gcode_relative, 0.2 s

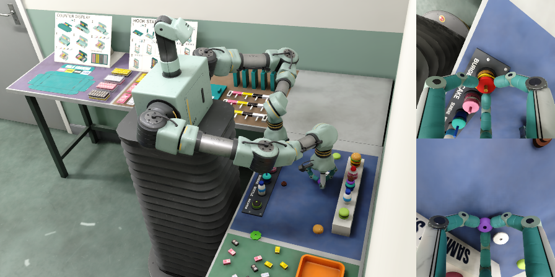R 546 87 15, 0 0 -100, -26 97 0, 21, tips 0 -20 132, 16 9 132, -16 9 132. L 341 179 34, 0 0 -100, 50 86 0, 30, tips 0 25 133, 20 -10 132, -19 -10 133. Base. Camera 732 -1162 1262, -36 69 -62, 92 37 -11

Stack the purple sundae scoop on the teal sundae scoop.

T1 G91 G1 X-9.9 Y-10.1 Z21.4 A-0.1 B0.0 C0.8 S6.3
T2 G91 G1 X0.6 Y-0.2 Z6.1 A0.0 B0.0 C0.0 S41.8
T2 M100 (thumb) 0.0 3.2 0.0
T2 M100 (index) 3.0 -2.6 -0.1
T2 M100 (middle) -4.5 -2.9 -0.1
